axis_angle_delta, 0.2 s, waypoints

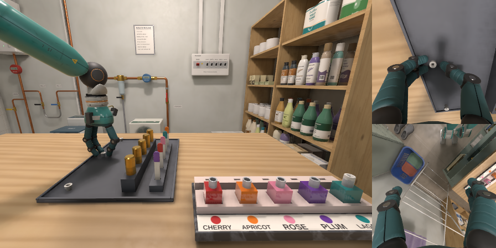R 329 -270 377, 0 0 -100, 0 100 0, 126, tips 0 -75 146, 12 74 147, -12 74 147. L 316 590 24, 0 1 -100, 51 -86 -1, 23, tips 0 21 146, 12 -19 147, -12 -19 146. Base. Head 45 14. Camera 174 66 236, 68 69 -25, 71 -70 0

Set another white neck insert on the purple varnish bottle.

right position: 0.0 0.1 0.1; rotation: 0.90 -0.43 -0.09 0.3; index: 0.0 0.0 0.0; middle: 0.0 0.0 0.0
left position: 0.0 0.1 0.1; rotation: -0.68 -0.73 -0.01 0.5; gripper: 1.0; thumb: 0.0 -0.8 0.0; index: 0.0 0.7 0.0; middle: 0.0 0.6 0.0
base: 0.0 0.0 0.0
head: -0.1 0.0
